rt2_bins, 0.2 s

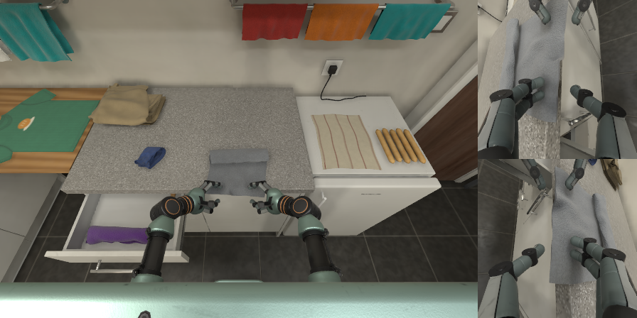R 465 -56 153, 50 61 -61, 77 0 63, 39, tips 0 -29 145, 12 28 146, -12 27 146. L 468 85 153, 53 -55 -65, -77 1 -63, 39, tips 0 29 145, 12 -28 147, -12 -28 146. Base. Head 0 56. Camera 123 0 912, 56 0 -83, 0 -100 0

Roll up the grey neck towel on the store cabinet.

0 130 128 127 129 102 128 193 128 129 128 128 127 128 128 128 128 130 128 128 128 118 128 191 128 126 128 128 130 128 128 129 128 128 128 128 128 128
